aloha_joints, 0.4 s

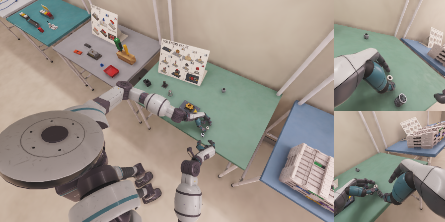R joints 26 43 -37 129 3 -56 107, 601 -82 934, 37 67 -64, 87 -48 0, 25, tips 21 27 153, 22 89 154, 9 54 93. L joints 57 44 -71 108 8 -40 118, 702 19 873, 23 -72 -66, -95 -30 0, 23, tips 21 -28 153, 22 -89 155, 9 -54 92. Torso joints 524. Base. Camera 298 -295 1996, 17 46 -87, 87 -49 -9
[1.003, 0.764, -1.231, 1.879, 0.134, -0.698, 2.061, 0.20, 0.021, -0.028, 0.153, 0.022, -0.089, 0.155, 0.009, -0.054, 0.092, 0.451, 0.742, -0.650, 2.247, 0.055, -0.984, 1.861, 0.21, 0.021, 0.027, 0.153, 0.022, 0.089, 0.154, 0.009, 0.054, 0.093, 0.524, 0.000, 0.000, 0.000]

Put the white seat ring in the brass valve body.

[0.994, 0.762, -1.228, 1.871, 0.126, -0.690, 2.062, 0.20, 0.021, -0.027, 0.153, 0.022, -0.088, 0.155, 0.009, -0.054, 0.092, 0.451, 0.742, -0.650, 2.246, 0.055, -0.984, 1.861, 0.21, 0.022, 0.026, 0.153, 0.022, 0.089, 0.154, 0.008, 0.055, 0.093, 0.524, 0.000, 0.000, 0.000]
